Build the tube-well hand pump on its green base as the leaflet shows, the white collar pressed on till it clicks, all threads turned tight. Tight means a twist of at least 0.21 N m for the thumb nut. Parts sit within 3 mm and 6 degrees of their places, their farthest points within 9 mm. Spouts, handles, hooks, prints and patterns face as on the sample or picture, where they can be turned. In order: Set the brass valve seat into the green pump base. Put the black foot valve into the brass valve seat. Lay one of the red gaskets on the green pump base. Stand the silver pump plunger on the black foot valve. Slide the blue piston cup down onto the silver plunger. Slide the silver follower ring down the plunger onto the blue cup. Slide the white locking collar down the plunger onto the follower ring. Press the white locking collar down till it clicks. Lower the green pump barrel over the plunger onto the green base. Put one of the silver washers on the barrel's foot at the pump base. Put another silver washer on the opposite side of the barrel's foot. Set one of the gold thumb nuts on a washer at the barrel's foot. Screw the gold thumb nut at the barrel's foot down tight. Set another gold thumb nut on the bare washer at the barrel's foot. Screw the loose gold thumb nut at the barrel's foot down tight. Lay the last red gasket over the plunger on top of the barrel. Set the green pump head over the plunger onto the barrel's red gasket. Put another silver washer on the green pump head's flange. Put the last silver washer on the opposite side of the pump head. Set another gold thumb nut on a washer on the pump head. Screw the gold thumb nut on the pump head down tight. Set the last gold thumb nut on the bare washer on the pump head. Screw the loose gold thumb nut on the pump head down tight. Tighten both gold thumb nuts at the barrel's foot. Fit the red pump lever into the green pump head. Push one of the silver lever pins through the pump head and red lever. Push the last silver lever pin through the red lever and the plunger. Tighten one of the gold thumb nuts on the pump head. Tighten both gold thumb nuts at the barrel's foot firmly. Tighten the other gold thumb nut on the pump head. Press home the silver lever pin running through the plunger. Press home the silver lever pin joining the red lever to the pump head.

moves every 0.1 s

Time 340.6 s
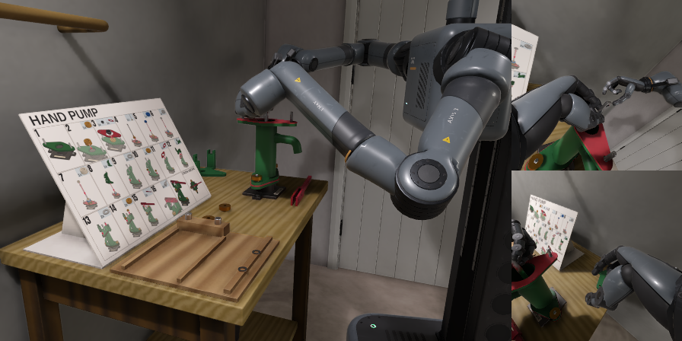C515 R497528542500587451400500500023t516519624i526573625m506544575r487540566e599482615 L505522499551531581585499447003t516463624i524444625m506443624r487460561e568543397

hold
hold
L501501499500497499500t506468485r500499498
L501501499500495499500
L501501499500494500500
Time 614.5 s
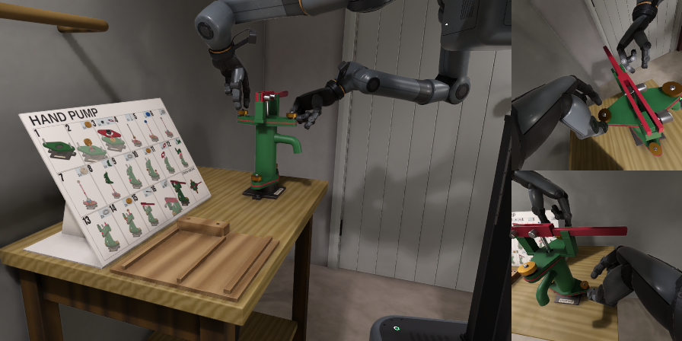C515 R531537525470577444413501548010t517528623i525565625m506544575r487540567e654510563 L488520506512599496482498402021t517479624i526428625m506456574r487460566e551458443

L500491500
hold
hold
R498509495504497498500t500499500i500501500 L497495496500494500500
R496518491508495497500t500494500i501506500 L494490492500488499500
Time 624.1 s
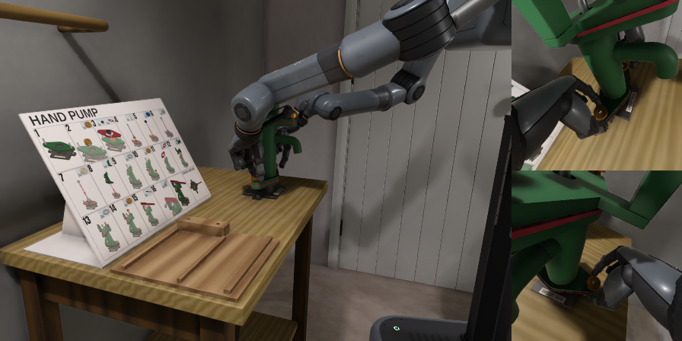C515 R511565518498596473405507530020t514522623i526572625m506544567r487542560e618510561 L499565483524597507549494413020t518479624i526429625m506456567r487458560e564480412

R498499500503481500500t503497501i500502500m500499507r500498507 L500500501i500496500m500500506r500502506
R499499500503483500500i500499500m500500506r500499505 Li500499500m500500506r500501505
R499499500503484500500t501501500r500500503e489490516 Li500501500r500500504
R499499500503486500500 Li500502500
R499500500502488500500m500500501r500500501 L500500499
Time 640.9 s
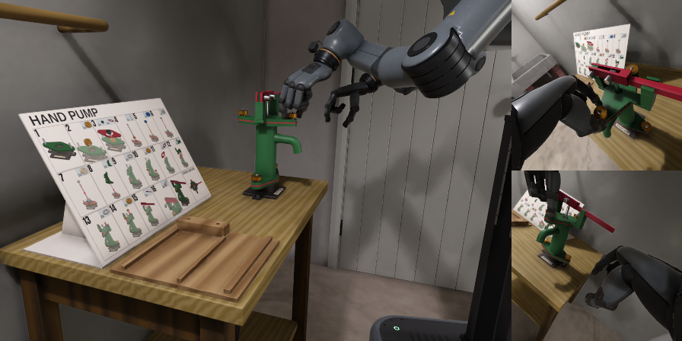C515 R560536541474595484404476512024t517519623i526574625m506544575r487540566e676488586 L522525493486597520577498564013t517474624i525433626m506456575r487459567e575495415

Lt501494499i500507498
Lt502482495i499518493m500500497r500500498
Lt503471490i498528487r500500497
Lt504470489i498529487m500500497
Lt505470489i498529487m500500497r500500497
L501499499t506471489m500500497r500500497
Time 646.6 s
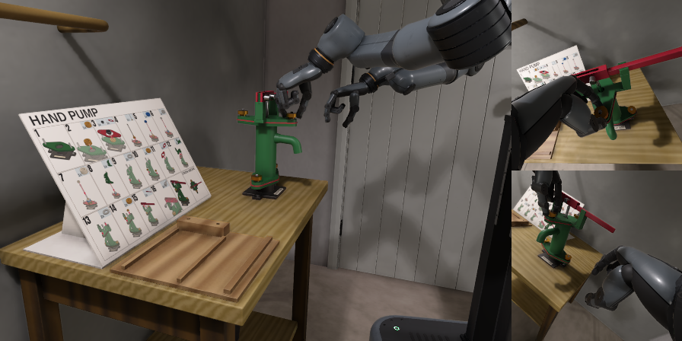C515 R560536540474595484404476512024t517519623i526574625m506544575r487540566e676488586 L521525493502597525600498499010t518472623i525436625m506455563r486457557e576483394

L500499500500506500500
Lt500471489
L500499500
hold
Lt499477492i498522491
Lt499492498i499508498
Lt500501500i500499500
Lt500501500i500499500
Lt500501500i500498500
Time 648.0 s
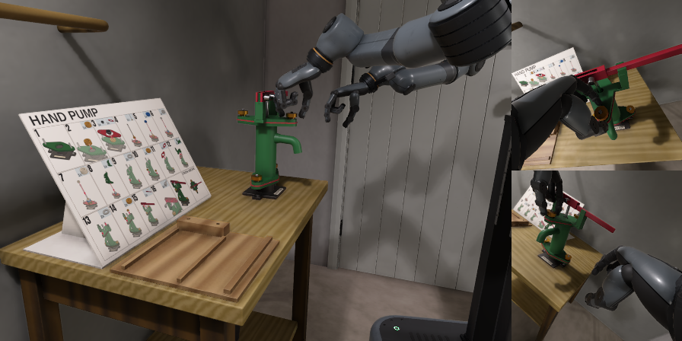C515 R560536540474595484404476512024t517519623i526574625m506544575r487540566e676488586 L521525493503597525600498494021t517480624i526428625m506456569r487459562e576482393

Lm500500506r500501505
Lr500500504
Lm500500503
hold
Lm500500501
L501497500499498503500
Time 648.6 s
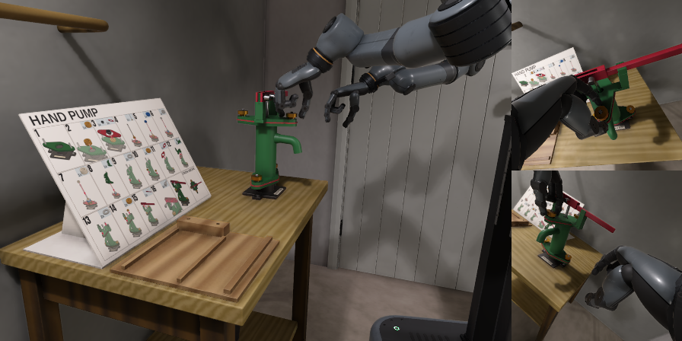C515 R560536540474595484404476512024t517519623i526574625m506544575r487540566e676488586 L521525493503597525600498494021t517480624i526428625m506456574r487459566e576482393

L502494500499497506500
L503492500499497507500
L503493500499497507500
L502493501499497507500
L502493500499497507500
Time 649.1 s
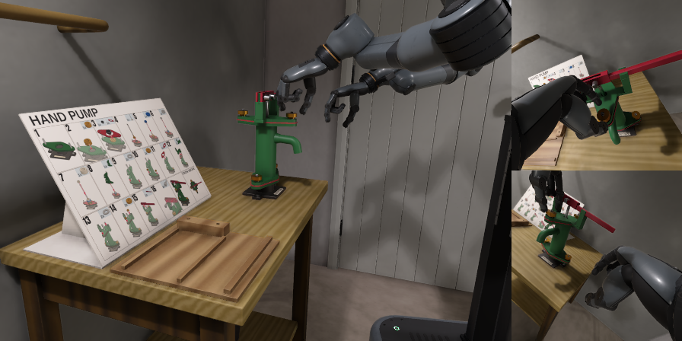C515 R560536540474595484404476512024t517519623i526574625m506544575r487540566e676488586 L522522493491597523600509499021t517480624i526428625m506456575r487459566e577484394

L502493500499497507500
L502493500499497506500
L502495500500498504500
hold
hold
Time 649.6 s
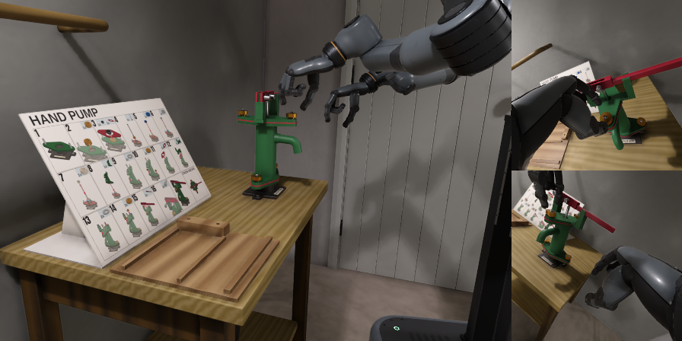C515 R560536540474595484404476512024t517519623i526574625m506544575r487540566e676488586 L523519493481596521598519503021t517480624i526428625m506456575r487459566e577485395

hold
hold
L499499501499501503500t500497500i500503500
L498498501499502507500t500495500i500505500e499498499
L498498501499502509500t500495500i500505500
L499499501499502508500t500495500i500505500
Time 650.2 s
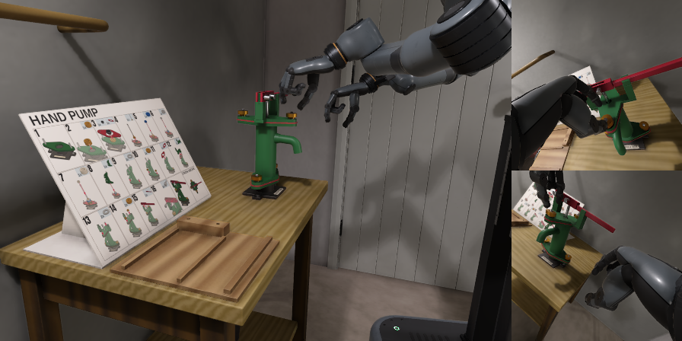C515 R560536540474595484404476512024t517519623i526574625m506544575r487540566e676488586 L522518493473594521596527501015t517476624i525433625m506456575r487459566e577485394

L499499501499502508500t500496500i500504500
L499499501499503509500t500499500i500501500
L498498500498503509500t500492498i499509498m500500499r500500499
L498498500498503509500t500498500i500501500m500500501r500500501
L498498501499503509500t500494498i499507498m500500499r500500499
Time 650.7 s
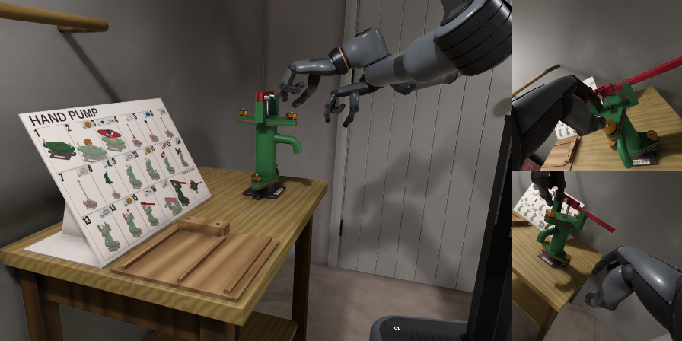C515 R560536540474595484404476512024t517519623i526574625m506544575r487540566e676488586 L520517493461590520591541496006t517470623i525439624m506456575r487459566e578485393

L499499501499502508500t499502501i500497501m500500501r500500501
L499499501499502508500e499498498
L499499501499503508500
L499499501500502505500t500501500
Li500499500
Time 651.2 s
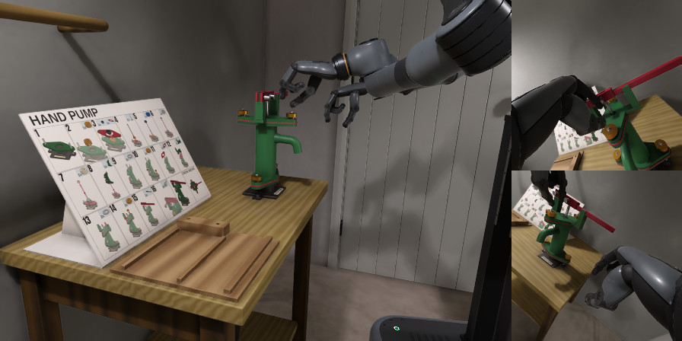C515 R560536540474595484404476512024t517519623i526574625m506544575r487540566e676488586 L519516494449584520584554491008t516471624i525438625m506456575r487459567e579485392

Lm500500499
hold
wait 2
L498499500
L497499501
L496500502
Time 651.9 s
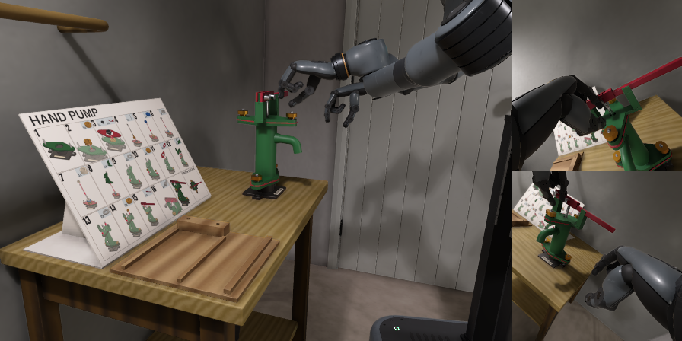C515 R560536540474595484404476512024t517519623i526574625m506544575r487540566e676488586 L518516494449583521584554491008t517471623i525437625m506456575r487459567e578485393

L496500502
L496500501
L496500501
L497500501
L497500501
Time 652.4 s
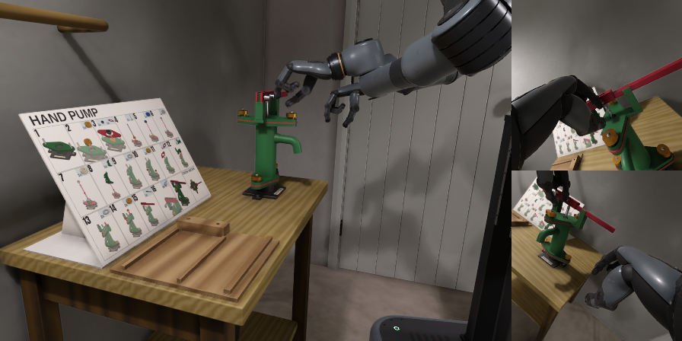C515 R560536540474595484404476512024t517519623i526574625m506544575r487540566e676488586 L516516495449583521584554491008t517471623i525437625m506456575r487459567e578485394

hold
L499500500
hold
hold
hold
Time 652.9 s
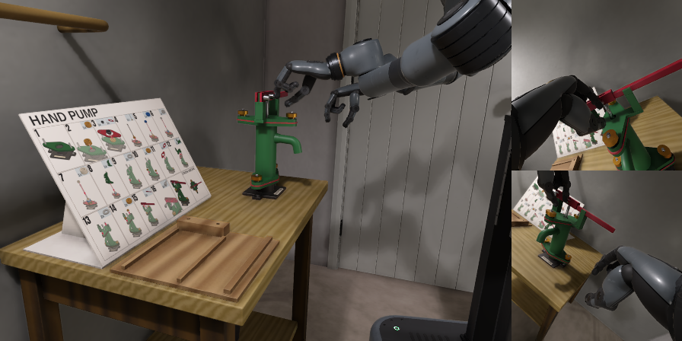C515 R560536540474595484404476512024t517519623i526574625m506544575r487540566e676488586 L516516495449583521584554491008t517471623i525437625m506456575r487459567e577485394

hold
Li500499500
L500501500
hold
hold
hold
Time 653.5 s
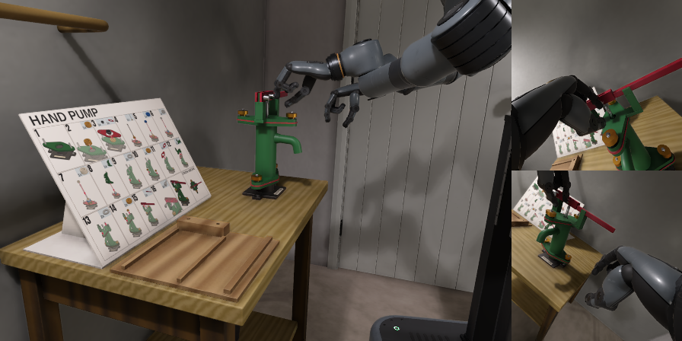C515 R560536540474595484404476512024t517519623i526574625m506544575r487540566e676488586 L516516495449583521584554491008t517471623i525437625m506456575r487459567e577485394

L505500493
L509500486
L504500479
L496499476e507486480
L490500478e504485484
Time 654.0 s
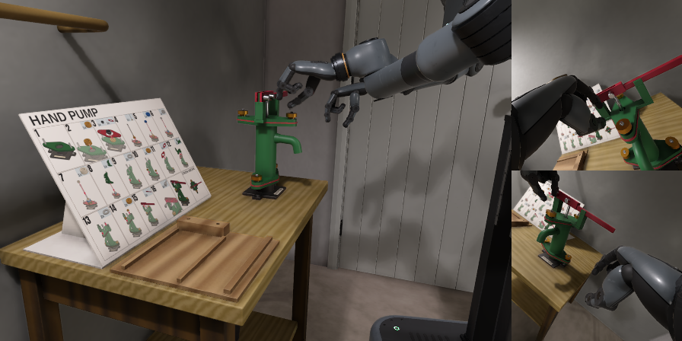C515 R560536540474595484404476512024t517519623i526574625m506544575r487540566e676488586 L517516486449583521584554491008t517471623i525437625m506456575r487459567e581481387

L489500485
L493500492
hold
L500499500
hold
hold
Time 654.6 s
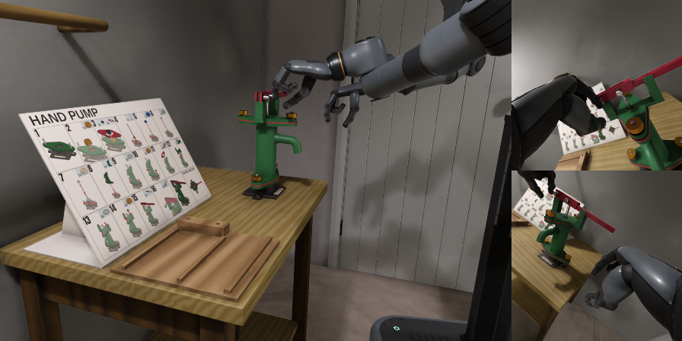C515 R560536540474595484404476512024t517519623i526574625m506544575r487540566e676488586 L514516483449583521584554491008t517471623i525437625m506456575r487459567e582478384

hold
L499500501
L498500502
L497500502
L497499501
L497499501
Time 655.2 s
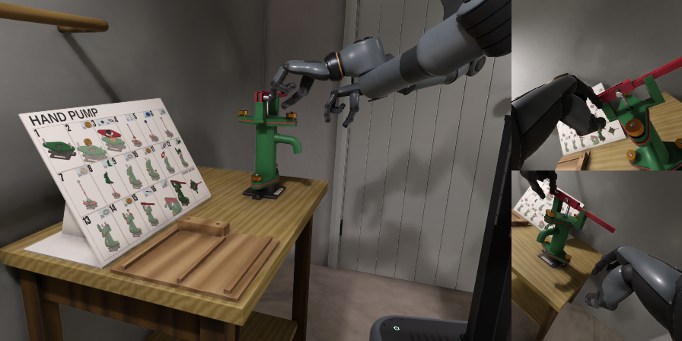C515 R560536540474595484404476512024t517519623i526574625m506544575r487540566e676488586 L513516483449583521584554491008t517471623i525437625m506456575r487459567e581479384

L497500501
L497500501
hold
hold
hold
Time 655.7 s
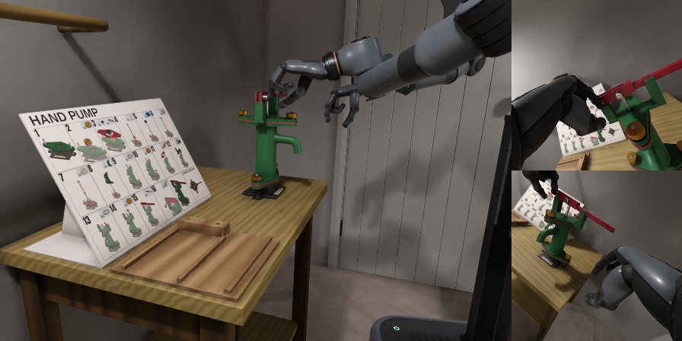C515 R560536540474595484404476512024t517519623i526574625m506544575r487540566e676488586 L512516484449583521584554491008t517471623i525437625m506456575r487459567e581479385

L507500497
L513499494499501498500
L510497493497504494500
L502494494496506491500
L497493494495507489500e492474490
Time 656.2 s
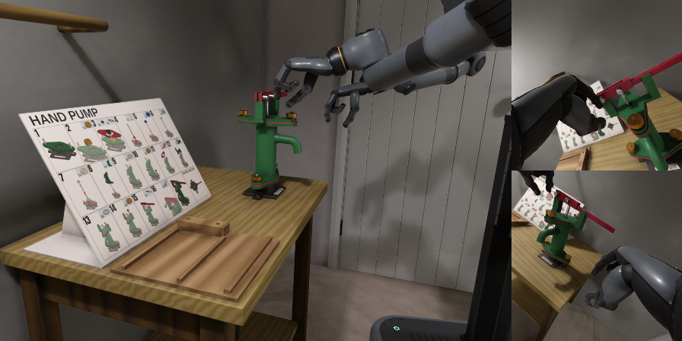C515 R560536540474595484404476512024t517519623i526574625m506544575r487540566e676488586 L516515481456587520587547485008t517471623i525437625m506456575r487459567e582474381

L496493495495508488500e491471491
L495493495495508487500
L496493494495507487500
L496493494495508488500
L496493495495508488500
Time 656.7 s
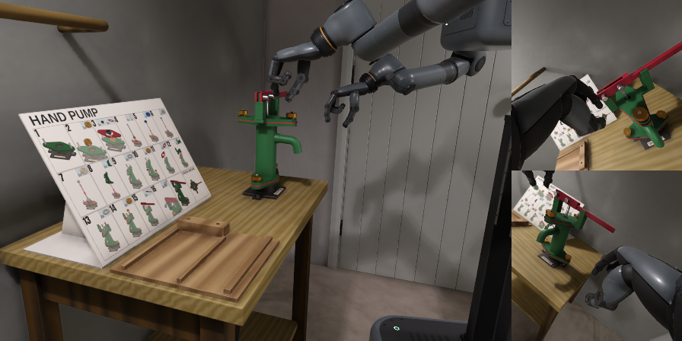C515 R560536540474595484404476512024t517519623i526574625m506544575r487540566e676488586 L514512478480597516592525468008t517471623i525436625m506456575r487459567e577460378

L495493495495507487500
L495494495495507487500
L495494495495507488500
L496495495496507489500
L498496497497504493500
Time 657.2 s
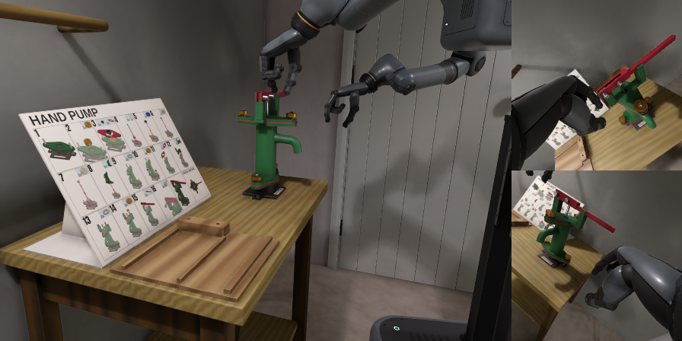C515 R560536540474595484404476512024t517519623i526574625m506544575r487540566e676488586 L512509475503600509589501455008t517471623i525436625m506456575r487459567e573448379

L500498499499501497500
L501500500
hold
hold
R503500507t500497500i500502500 L498496486t500503500i500497500
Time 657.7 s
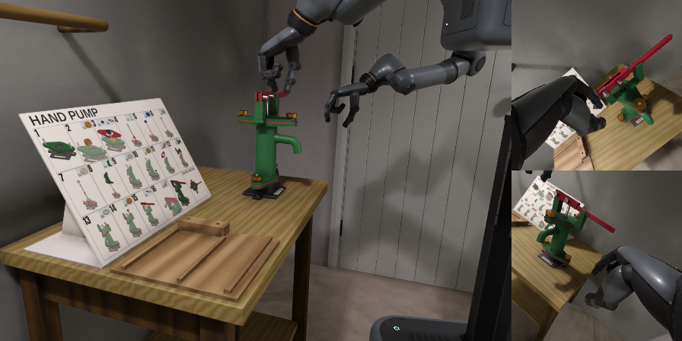C515 R560536541474595484404476512024t517519623i526574625m506544575r487540566e676488586 L512508474506600508589499454008t517471623i525436625m506456575r487459567e572447379

R505500514t500492500i501508500 L495491471t500509500i501491500e515481486
R507500516t500487500i501513500 L494488460t500514500i501486500
R507499516t500487500i501512500 L494486454t500517500i501483500
R506499516 L493486452t500513500i501487500
R506500516t500496500 L492486453
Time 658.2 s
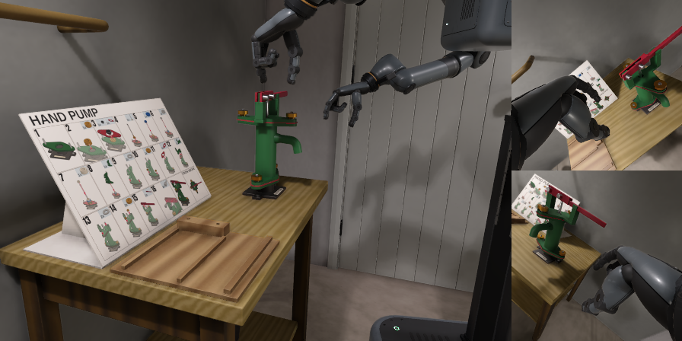C515 R563536549474595484404476512045t517505624i527588625m506544575r487540566e680481589 L509502454505600508589499454034t517488624i527419625m506456575r487459567e584435370

R506501517 L493487458t500504500
R505500516 L494489466
R503500509 L497494481
R501500503 L499498493
hold
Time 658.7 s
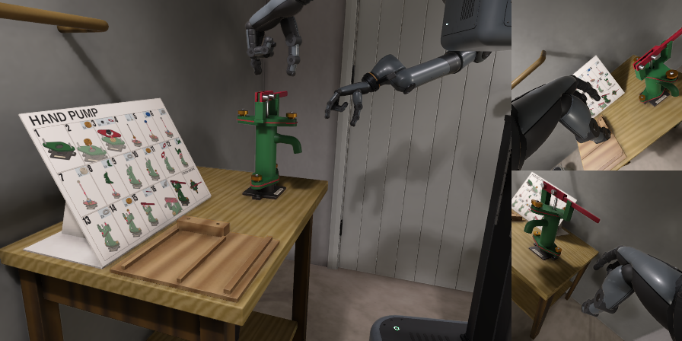C515 R565536555474595484404476512046t517503624i527588625m506544575r487540566e683477590 L507498440505600508589499454039t516492623i527416625m506456575r487459567e592429367

hold
hold
hold
hold
hold
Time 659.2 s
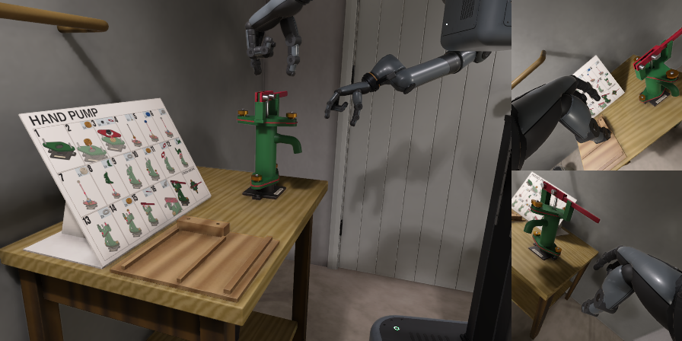C515 R565536555474595484404476512046t517503624i527588625m506544575r487540566e683477590 L507498440505600508589499454040t516492623i527416625m506456575r487459567e592429367

hold
hold
hold
hold
hold
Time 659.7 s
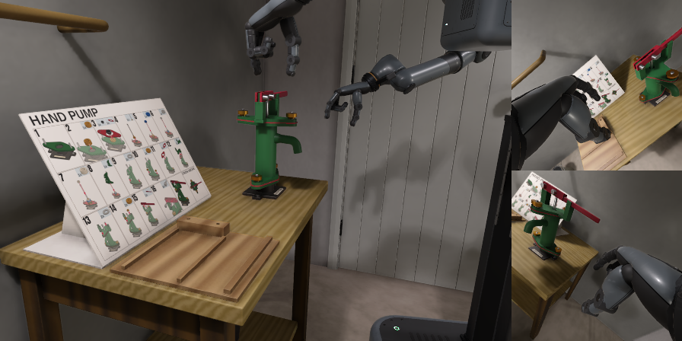C515 R565536555474595484404476512046t517503624i527588625m506544575r487540566e683477590 L507498440505600508589499454040t516492623i527416625m506456575r487459567e592429367

done
